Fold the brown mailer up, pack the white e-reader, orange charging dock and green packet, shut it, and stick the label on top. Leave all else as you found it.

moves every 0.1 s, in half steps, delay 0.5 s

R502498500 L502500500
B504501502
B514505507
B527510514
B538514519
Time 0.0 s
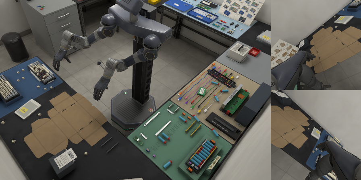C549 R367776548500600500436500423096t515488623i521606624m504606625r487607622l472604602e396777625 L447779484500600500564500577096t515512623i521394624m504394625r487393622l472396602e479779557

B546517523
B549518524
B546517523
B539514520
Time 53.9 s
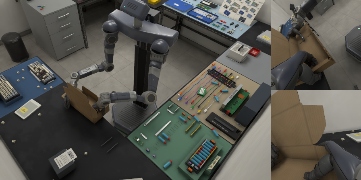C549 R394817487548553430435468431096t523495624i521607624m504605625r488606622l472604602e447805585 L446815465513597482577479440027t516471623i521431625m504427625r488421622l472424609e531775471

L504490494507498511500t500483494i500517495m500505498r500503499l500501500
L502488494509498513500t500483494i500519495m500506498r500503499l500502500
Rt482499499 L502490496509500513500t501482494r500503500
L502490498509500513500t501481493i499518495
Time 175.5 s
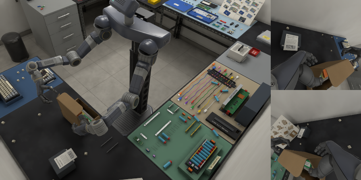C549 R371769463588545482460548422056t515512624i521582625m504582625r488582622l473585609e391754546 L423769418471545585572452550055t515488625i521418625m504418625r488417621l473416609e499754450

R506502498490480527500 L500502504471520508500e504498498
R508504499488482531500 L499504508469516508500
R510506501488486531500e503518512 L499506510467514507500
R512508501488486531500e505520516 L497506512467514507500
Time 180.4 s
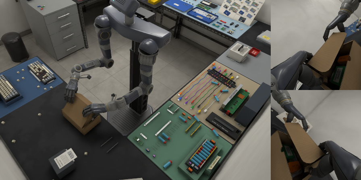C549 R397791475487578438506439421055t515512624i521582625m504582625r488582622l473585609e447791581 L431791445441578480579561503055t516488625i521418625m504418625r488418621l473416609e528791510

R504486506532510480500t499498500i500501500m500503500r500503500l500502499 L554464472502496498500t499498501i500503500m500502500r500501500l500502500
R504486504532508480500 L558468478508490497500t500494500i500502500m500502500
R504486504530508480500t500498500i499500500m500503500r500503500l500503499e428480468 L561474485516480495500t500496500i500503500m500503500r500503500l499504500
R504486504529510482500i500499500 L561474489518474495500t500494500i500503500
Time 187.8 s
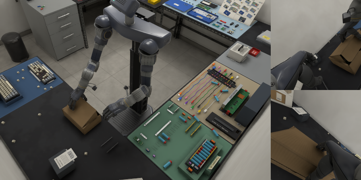C549 R409797471497600497433496426096t515488623i521604624m504607625r487606622l472604602e422784561 L467775433461591483583542537047t514484624i521422625m504422625r488421621l473420609e526791503

hold
hold
hold
Rm500473503
Rm500472503
hold
hold
hold
hold
Rm500471502
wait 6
Rm500470501
hold
hold
hold
Rm501477502
Rt500502501m501479502
Rt500503501m501480502
Rm501481502
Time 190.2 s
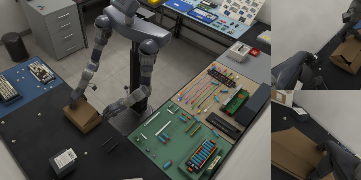C549 R409797471497600497433496426096t515486622i521599626m503601625r487606622l472604602e422784561 L467775433461591483583542537047t514484624i521422625m504422625r488421621l473420609e526791503

Rt500505501m501481502
Rm501482502
Rm501483503
Rt499504501m501484503
Rm501485503
Rm501486503
Rt500504501
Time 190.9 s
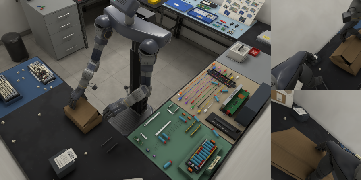C549 R409797471497600497433496426096t515488622i521599626m504602626r487606622l472604602e422784561 L467775433461591483583542537047t514484624i521422625m504422625r488421621l473420609e526791503

Rm501487503
Rm501488503
hold
Rm501489503
Rm501490502
hold
Rm501491502
Rm501492502
hold
Rm501493503
hold
Rm501493502
Rm501492502
Rm501493502
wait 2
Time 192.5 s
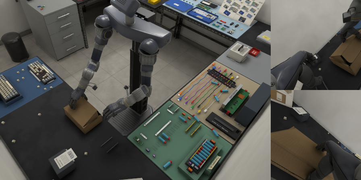C549 R409797472498600497433496426096t515489623i521601625m504605626r487606622l472604602e422785561 L467775433461591483582542537047t514484624i521422625m504422625r488421621l473420609e526791503

hold
hold
hold
Rm501494501
hold
hold
hold
Rm501494502
hold
hold
hold
Rm501494502
hold
Rm501495502
hold
hold
Rt501503500
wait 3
Rt501503501
Rm500494501
hold
hold
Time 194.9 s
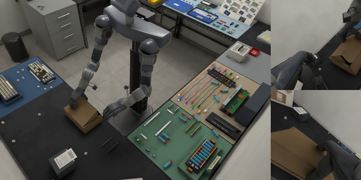C549 R410797472498600497433497426096t515490623i521602625m504607625r487606622l472604602e422785561 L467775433461591483582542537047t514484624i521422625m504422625r488421621l473420609e526791503

hold
Rt500503501
Ri501489503m500493502
hold
hold
Rt501502500
hold
hold
Rt500503501
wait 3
Rt501502500m500492501
hold
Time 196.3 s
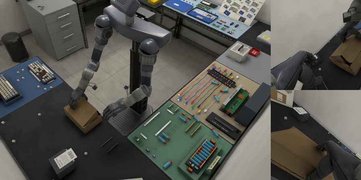C549 R410797472498600497433497426096t515490623i521603625m504607625r487606622l472604602e422785561 L467775433461591483582542537047t514484624i521422625m504422625r488421621l473420609e526791503

hold
Rt501503501
hold
Ri502489502
hold
Rt500503501
Ri501489503m500492502
Ri501488503
hold
Ri501489503
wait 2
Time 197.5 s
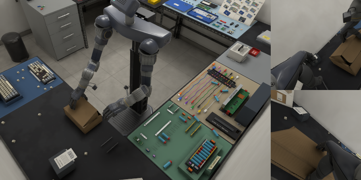C549 R410797472498600497433497426096t515489623i521602625m504607625r487606622l472604602e422785561 L467775433461591483582542537047t514484624i521422625m504422625r488421621l473420609e526791503

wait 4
Rt500502500
hold
Rt500502500m499491501
hold
Rm499491502
Rt500503501
hold
hold
hold
Rt500503500
hold
hold
Rt500503501
hold
hold
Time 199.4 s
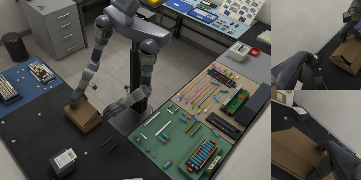C549 R410797472498600497433497426096t515490622i521603625m504607625r487606622l472604602e422785561 L467775433461591483582542537047t514484624i521422625m504422625r488421621l473420609e526791503

Rm500491501
hold
hold
Rt500503501m500490502
hold
hold
Rt500503500
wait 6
Rt501502501
hold
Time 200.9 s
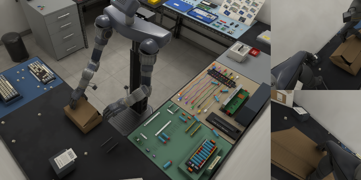C549 R410797472498600497433497426096t516489622i521602625m504606625r487606622l472604602e422785561 L467775433461591483582542537047t514484624i521422625m504422625r488421621l473420609e526791503

hold
Ri502489502
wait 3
Rt500503501
Ri501489503
hold
hold
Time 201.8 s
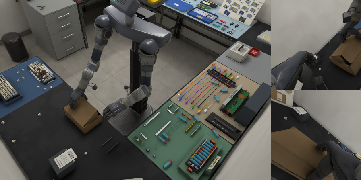C549 R409797472498600497433497426096t516489623i521602625m504606625r487606622l472604602e422785561 L467775433461591483583542537047t514484624i521422625m504422625r488421621l473420609e526791503

Ri501489502m499491501
hold
Rt499503500
hold
Ri501489503
Rm499491502
Ri501489503
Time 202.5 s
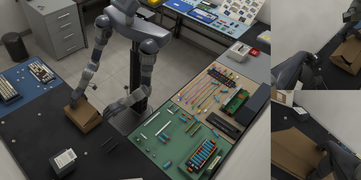C549 R409797472498600497433497426096t516489623i521602625m504606625r487606622l472604602e422785561 L467775433461591483583542537047t514484624i521422625m504422625r488421621l473420609e526791503

hold
hold
hold
Rm500491503
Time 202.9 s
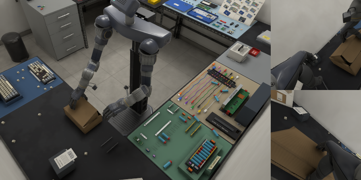C549 R410797472498600497433497426096t515490622i521603625m504607625r487606622l472604602e422785561 L467775433461591483582542537047t514484624i521422625m504422625r488421621l473420609e526791503

hold
Rt500502501
hold
Rm500491502
Rt500503501
Rt500503500
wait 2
Rt500503501m500491501
hold
Ri502489502
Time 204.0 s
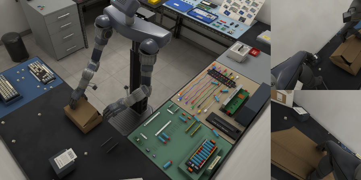C549 R410797472498600497433496426096t515490622i521602625m504606626r487606622l472604602e422785561 L467775433461591483582542537047t514484624i521422625m504422625r488421621l473420609e526791503

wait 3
Rt500503500i501488503
hold
Rt500503501i501489503
Rt500503501
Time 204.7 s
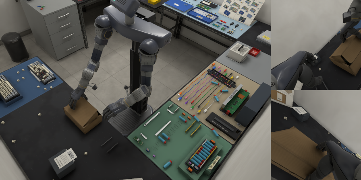C549 R410797472498600497433497426096t515490622i521602625m504606625r487606622l472604602e422785561 L467775433461591483582542537047t514484624i521422625m504422625r488421621l473420609e526791503

Rm499491502
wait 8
Rm500491503
hold
hold
hold
hold
Rm499491502
hold
R505540508
R505534508m500491501
R504528506515498489500
R502520504513498491500
R502512504t500507502i501487503m500487501r500498500l500498501
R502506504511498493500t500504501i501489502m499491501r500499500l500499500
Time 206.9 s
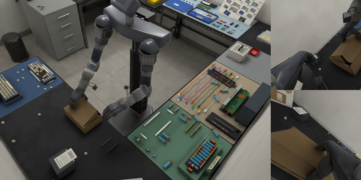C549 R410797472498600497433497426096t515490623i521602625m504606626r487606622l472604602e422785561 L467775433461591483582542537047t514484624i521422625m504422625r488421621l473420609e526791503

R500502502508498495500t500507502i501488503m500489501r500497500l500497502
R500500502t499506501i500488502m500491500l500499501
R498500500t499507502i500490502m500494500r500500499l500501499
R496502498t499506502i500496500m500497499r500497500l500498501
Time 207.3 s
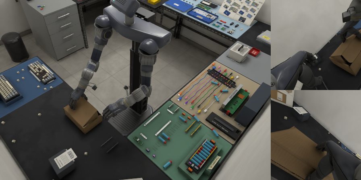C549 R409797472499600499433498426096t516489623i521601626m504605626r487606622l472604602e421784560 L467775433461591483583542537047t514484624i521422625m504422625r488421621l473420609e526791503

R496502498t499508503m500497500r500496500l500497501
R496508500t499510503i500497500
R500518502498500502500i499498501m500499500r500499500l500502499
R504526506496500506500t500510503i499498501m500499500r500501500
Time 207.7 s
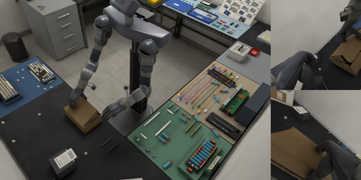C549 R409795471500600501433501426092t516490623i521597627m504598626r487603622l472602604e419783558 L467775433461591483583542537047t514484624i521422625m504422625r488421621l473420609e526791503

R507530509500498504500i499498500
R505528508504500502500t501509502
R504526506504500498500t502509502m501497501
hold
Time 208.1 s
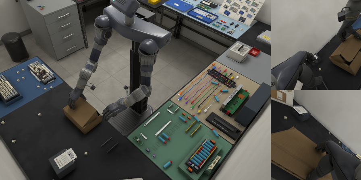C549 R408795470500600501433501425093t514490624i522598626m504599625r487600622l473596606e420783558 L467775433461591483583542537047t514484624i521422625m504422625r488421621l473420609e526791503

Rm501495502
Ri500494501 Lt501501500i500499500m500499500l500499500
Rm501494502 L476504494502506494500t501504500i500497500m500497500r500497500l500497500
Rt502508502i500493502 L441514485505516486500
